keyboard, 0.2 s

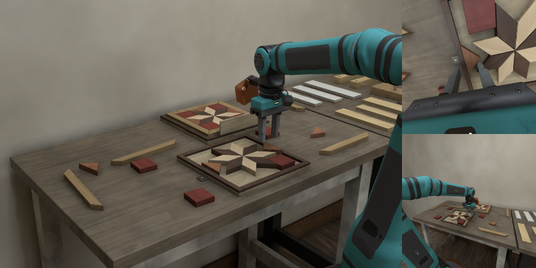R 196 557 1340, 0 100 0, -79 0 -61, 40. Base. Camera 615, 0 38 92, 100 0 0

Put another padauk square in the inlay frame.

> d5 r1 w48 e1 z28
